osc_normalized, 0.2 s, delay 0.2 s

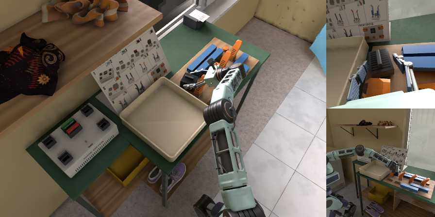R 591 -505 58, 75 21 -62, 27 -96 0, 85. Base. Camera 148 240 1095, 35 -41 -84, -76 -65 0

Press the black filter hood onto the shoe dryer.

[0.000, 0.000, 0.000, 0.000, 0.000, 0.000, 0.19, 0.000, 0.000, 0.000]
